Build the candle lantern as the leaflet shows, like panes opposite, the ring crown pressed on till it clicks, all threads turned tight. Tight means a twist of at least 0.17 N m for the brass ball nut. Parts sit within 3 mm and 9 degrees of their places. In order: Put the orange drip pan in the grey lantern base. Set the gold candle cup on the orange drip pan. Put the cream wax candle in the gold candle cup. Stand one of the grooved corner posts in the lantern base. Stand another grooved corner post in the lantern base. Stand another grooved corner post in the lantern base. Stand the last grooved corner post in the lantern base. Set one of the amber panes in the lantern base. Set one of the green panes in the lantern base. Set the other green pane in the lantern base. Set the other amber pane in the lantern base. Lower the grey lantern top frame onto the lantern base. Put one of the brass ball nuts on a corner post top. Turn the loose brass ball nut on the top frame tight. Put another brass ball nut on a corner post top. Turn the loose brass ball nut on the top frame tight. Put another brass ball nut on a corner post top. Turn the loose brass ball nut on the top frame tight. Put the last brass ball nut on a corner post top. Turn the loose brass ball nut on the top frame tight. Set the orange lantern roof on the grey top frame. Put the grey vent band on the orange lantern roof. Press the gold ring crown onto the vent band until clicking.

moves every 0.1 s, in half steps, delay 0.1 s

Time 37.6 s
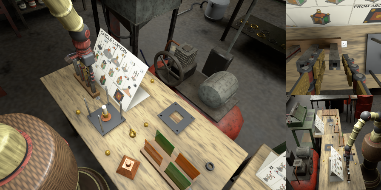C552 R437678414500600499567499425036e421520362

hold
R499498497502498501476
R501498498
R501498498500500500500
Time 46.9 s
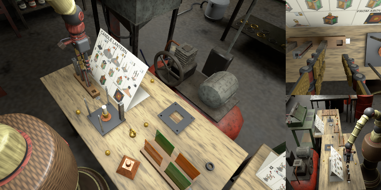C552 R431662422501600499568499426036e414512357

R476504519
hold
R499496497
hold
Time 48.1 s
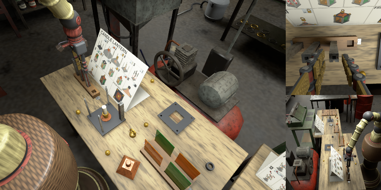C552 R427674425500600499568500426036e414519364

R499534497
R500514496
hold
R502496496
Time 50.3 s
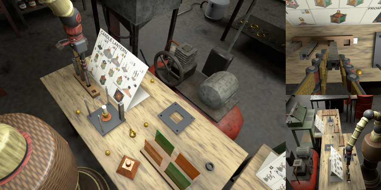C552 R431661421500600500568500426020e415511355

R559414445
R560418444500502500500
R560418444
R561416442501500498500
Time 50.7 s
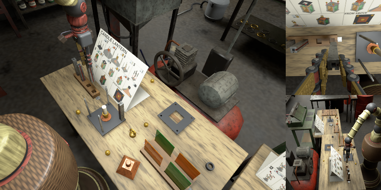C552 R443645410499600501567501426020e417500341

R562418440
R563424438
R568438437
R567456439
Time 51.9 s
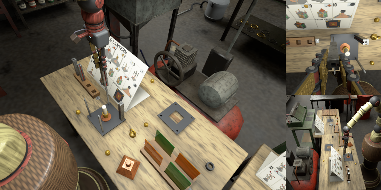C552 R462632392501600501567500426020e419493324

hold
R503496499
hold
hold
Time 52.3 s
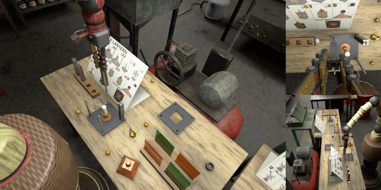C552 R462632392501600501567500426020e420493325

hold
R499496497
R498500499497500501500
R500504500
R500506500
R499506497
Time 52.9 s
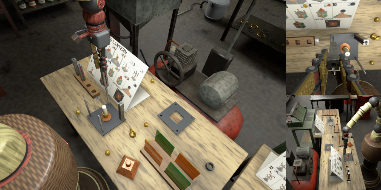C552 R462634393500600499567499426020e421494327

R500506496
R500504496
R500504496
R499506497
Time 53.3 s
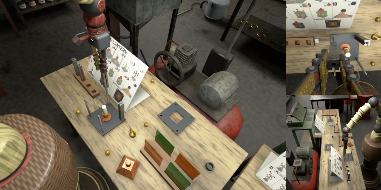C552 R462636393500600500567500426020e421495327

R499508497
R501506498
R502504496
R500502496
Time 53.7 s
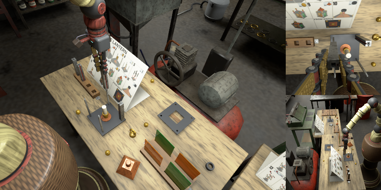C552 R462638393500600500567500426020e422496329

R500500496
hold
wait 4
R498494495
hold
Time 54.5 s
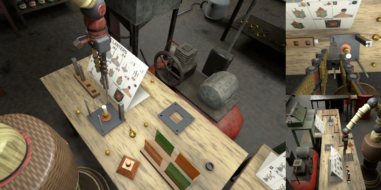C552 R462639393500600500567500426020e422496329

hold
hold
R501518498
R501546498499502502500
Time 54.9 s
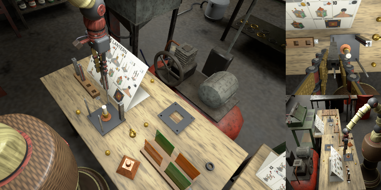C552 R462639393500600500567500426020e422497330

R502578496
R501590498
R502598496
R500596496
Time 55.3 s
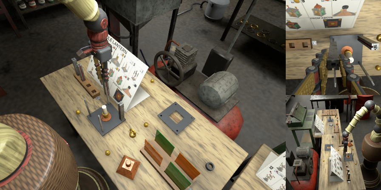C552 R462656393499600499567500425021e429505340

R500584496
R499568497
R501544498
R500524496
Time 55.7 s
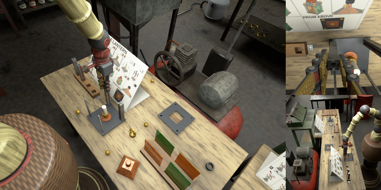C552 R462673393499600499567500425021e434514348

R501506498
hold
hold
R501494498
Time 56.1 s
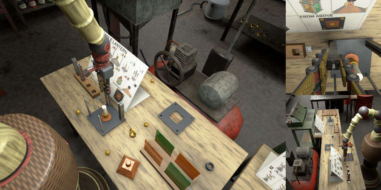C552 R462676393500600499567500425021e435515349

hold
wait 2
R500498496500500500511
hold
hold
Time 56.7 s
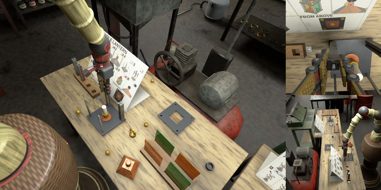C552 R462676393500600499567500426020e435515349

hold
hold
hold
hold
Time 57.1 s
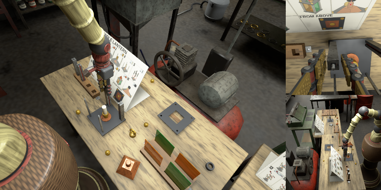C552 R462676393500600499567500425032e435515349

hold
R501472498
R498446499503500499504
R495416504
R485406508
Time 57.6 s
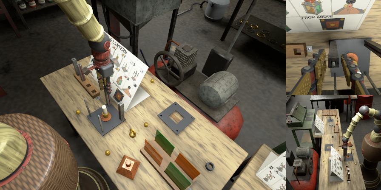C552 R462669393500600500567500425032e431510344

R466422534
R443454555
R425488571
R419502579
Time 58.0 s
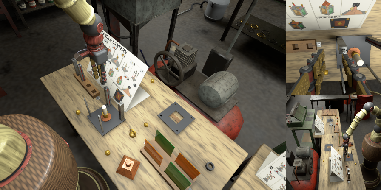C552 R454656401500600500567500425036e423505343

R416512575499498502500
R419512574
R420514573
R422514574
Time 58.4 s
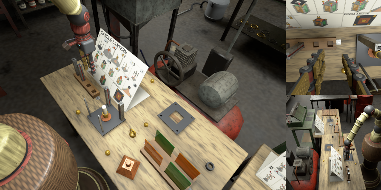C552 R437659417501600499567499426036e416510354

R422514574
R426512569
R438510555
R457506538
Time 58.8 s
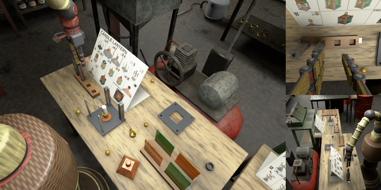C552 R422662432500600499567499426036e409515363

R479502518
hold
hold
hold
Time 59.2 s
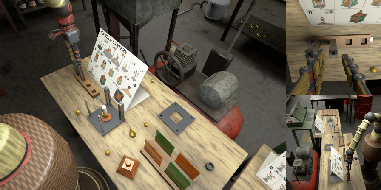C552 R417663436500600500567500426036e408517364

hold
R498516499
R498536499
R499556497
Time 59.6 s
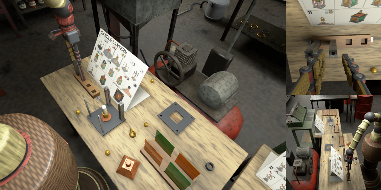C552 R417665436500600500567500426036e408519366

R500560500
R499552497
R500534496
R500514496
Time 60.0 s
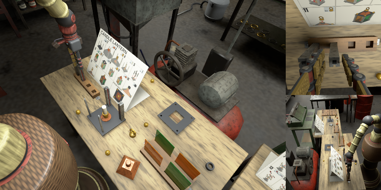C552 R417677437500600499567500426036e409526371

hold
hold
R499496497500500500476
hold
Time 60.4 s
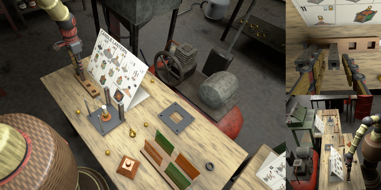C552 R417678436500600500567500426036e409526372

hold
hold
hold
hold
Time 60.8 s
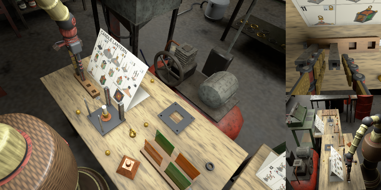C552 R417679436500600500567500426029e409526372

hold
hold
hold
hold
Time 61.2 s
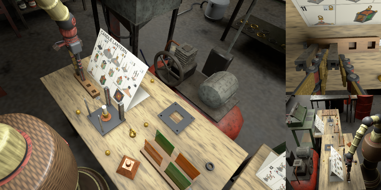C552 R417679436500600500567500426021e409526372

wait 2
R502474496
R501448494500498500500
R508418481502492501500
R515402460500482500500
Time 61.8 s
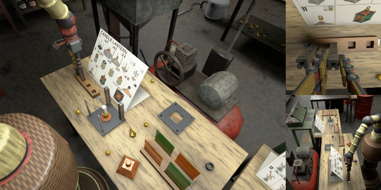C552 R417673436500600500568500427021e409520367

R524404434500468500500
R529416416500452500500
R532430406500440500500
R534432407498432499500
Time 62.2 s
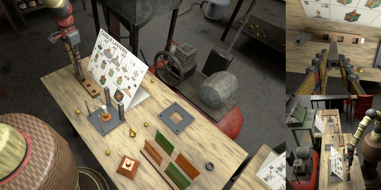C552 R422656422499600501585501447020e410506350

R534434407498424499500
R532434406498420499500
R533434404498418499500
R533432404499420497500
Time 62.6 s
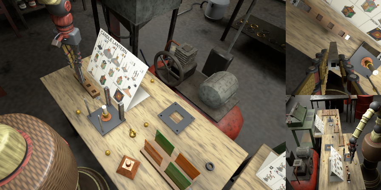C552 R429643404500600501600500496020e410496331

R533434404500422500500
R534438403498426499500
R537448402498432499500
R535464405499442497500
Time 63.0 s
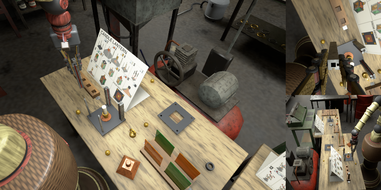C552 R436631384500600501588499548020e407489311

R525494429498462499500
R515520460498482499500
R507522488498494499500
hold
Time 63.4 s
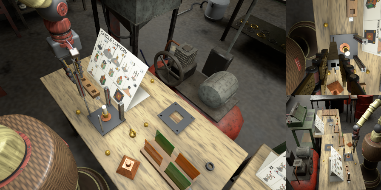C552 R440632372501600500575499567020e406488307

hold
hold
hold
hold
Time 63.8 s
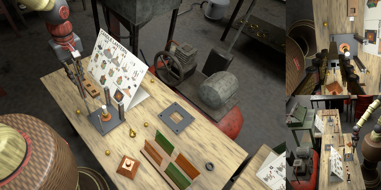C552 R440632373501600500574499567020e406488307

hold
R501500498
R500504496
R498506495
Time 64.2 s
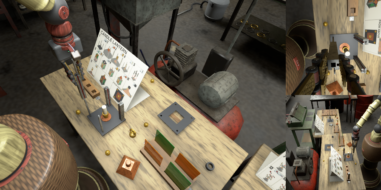C552 R440633373501600500574499567020e407488307

R500506496
R500504496
R502504496
R502506496
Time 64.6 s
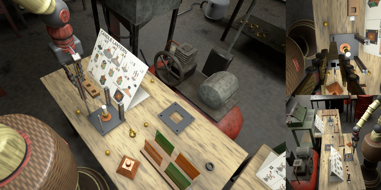C552 R440635372501600500574499567020e407489309

R501506498498502499500
R499506497
R499504497500500500500
R500506496
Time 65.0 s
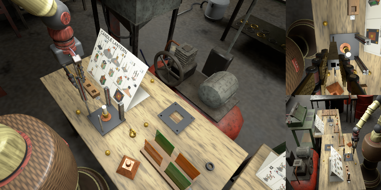C552 R440637372502600499575499566020e408490311

R500504496
hold
hold
hold
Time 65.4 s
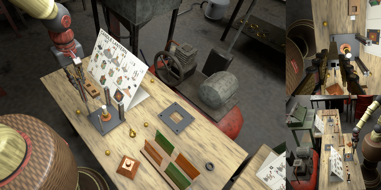C552 R440639372501600500575499566020e408490311

R501520498
R502548496
R502578496
R501590498
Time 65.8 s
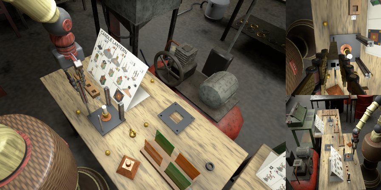C552 R440646372501600500575499566021e412493319

R499598497
R500596496
R500584496
R500568496
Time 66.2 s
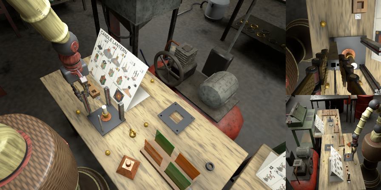C552 R440666373501600499575500566021e420504334

R500544496
R500524496
R499508497
hold
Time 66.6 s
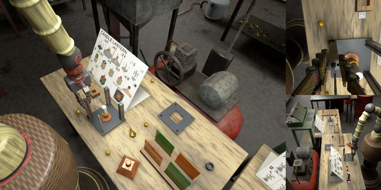C552 R440675373501600500575499566021e422508339

hold
R500500496500500500511
hold
hold
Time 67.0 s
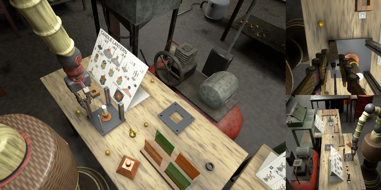C552 R440675373501600500575499566021e422509339

hold
hold
R501496498
hold
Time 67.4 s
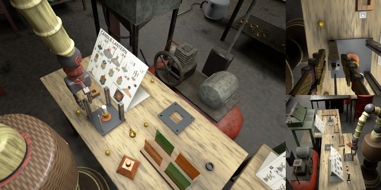C552 R440676373501600500575499566032e423509339

hold
R499474497
R499448497500500500504
R498418504
R494410511500506500500
